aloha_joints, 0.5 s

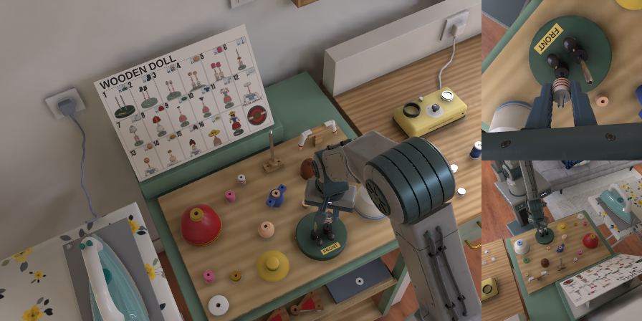R joints -5 24 -18 124 12 34 31, 456 -75 117, -1 -1 -100, 79 61 -1, 20. Torso joints 492. Camera 71 355 1201, 50 -28 -82, -60 -79 -10
[-0.079, 0.426, -0.306, 2.167, 0.212, 0.588, 0.537, 0.18, 0.492]

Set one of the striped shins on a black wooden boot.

[-0.047, 0.496, -0.270, 2.182, 0.254, 0.502, 0.499, 0.14, 0.492]
